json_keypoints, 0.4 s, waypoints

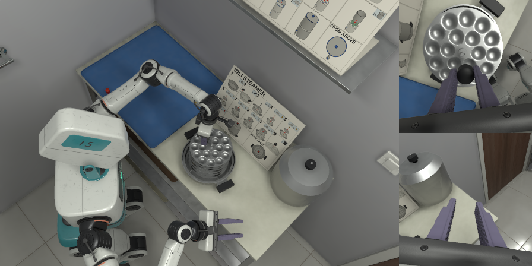R 554 -256 1099, 84 5 -54, -16 -93 -34, 38. L 493 127 1078, 0 0 -100, -43 -90 0, 31. Base. Camera 290 -518 2394, 12 45 -88, 99 -15 6
{"right": {"points": [452.7, -262.4, 1163.5, 558.2, -229.3, 1108.7, 549.1, -282.6, 1089.2]}, "left": {"points": [493.0, 126.5, 1198.1, 482.3, 103.7, 1078.0, 504.1, 149.4, 1078.1]}, "base": [0.0, 0.0, 0.000]}

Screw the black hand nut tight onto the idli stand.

{"left": {"points": [518.7, 115.6, 1194.6, 514.5, 106.4, 1074.6, 523.3, 124.9, 1074.7]}, "base": [-0.1, 0.0, 0.000]}
